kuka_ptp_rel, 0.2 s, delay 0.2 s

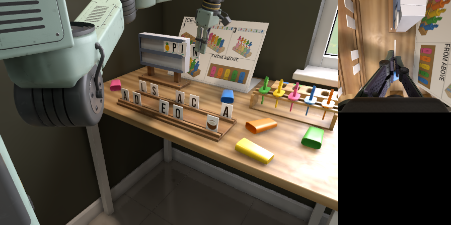R joints -49 109 93 61 85 100 66, 829 248 193, -1 23 -97, 97 23 4, 2. Torso joints 604. Camera 123 -398 426, 56 68 -48, 76 -65 -2

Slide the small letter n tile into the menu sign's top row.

PTP_REL {A1 -0.12, A2 -0.04, A3 0.11, A4 -0.29, A5 0.09, A6 -0.07, A7 0.44}
GRIP(0.0)
